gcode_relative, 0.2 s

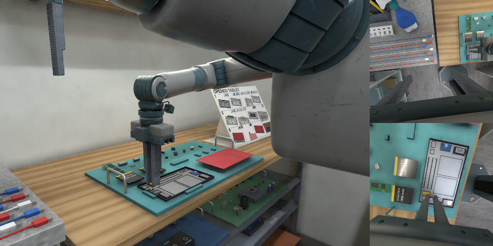R 483 44 43, 0 0 -100, -100 -1 0, 15. L 439 367 349, 0 0 -100, 0 -100 0, 128. Base. Camera -35 497 345, 65 -74 -20, -75 -66 0

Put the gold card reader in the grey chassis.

T1 G91 G1 X8.4 Y-47.2 Z9.1 A0.0 B0.0 C12.1 S25.5
